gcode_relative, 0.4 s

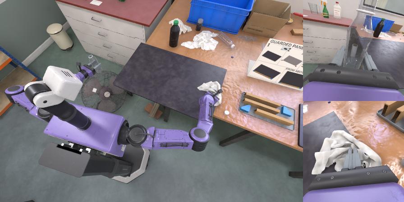R 573 -673 855, 68 -43 -59, -54 -84 -1, 3. L 567 284 963, 94 -31 -14, -31 -95 0, 50. Base. Camera -50 -372 1823, 42 15 -90, 27 -96 -4

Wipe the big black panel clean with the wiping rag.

T1 G91 G1 X0.0 Y0.0 Z0.0 A0.1 B-0.2 C-0.4 S0.0
T2 G91 G1 X0.0 Y0.0 Z0.0 A0.0 B0.0 C0.0 S44.0
